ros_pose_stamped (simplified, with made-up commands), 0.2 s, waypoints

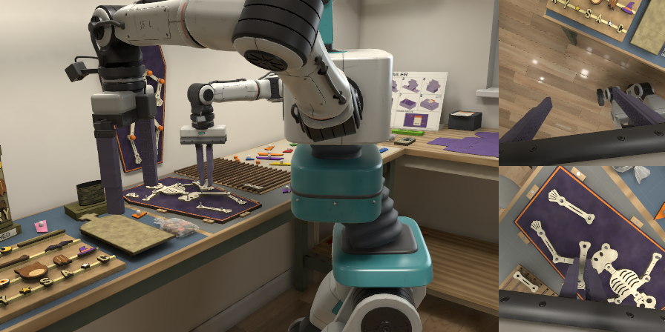R 422 -256 60, 0 0 -100, 100 9 0, 12. L 360 362 237, 0 0 -100, 0 -100 0, 128. Base. Camera 31 1057 478, 19 -95 -27, -98 -18 -4
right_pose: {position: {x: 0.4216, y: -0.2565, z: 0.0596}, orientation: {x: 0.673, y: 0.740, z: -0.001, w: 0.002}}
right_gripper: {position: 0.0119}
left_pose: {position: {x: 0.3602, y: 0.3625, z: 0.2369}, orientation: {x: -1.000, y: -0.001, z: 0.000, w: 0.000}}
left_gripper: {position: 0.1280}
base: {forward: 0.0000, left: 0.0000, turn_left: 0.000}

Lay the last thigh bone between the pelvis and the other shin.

right_pose: {position: {x: 0.4342, y: -0.2164, z: 0.0546}, orientation: {x: 0.508, y: 0.861, z: 0.000, w: 0.002}}
right_gripper: {position: 0.0070}
left_pose: {position: {x: 0.3603, y: 0.3623, z: 0.2372}, orientation: {x: -1.000, y: -0.001, z: 0.000, w: 0.000}}
base: {forward: 0.0001, left: 0.0000, turn_left: 0.000}
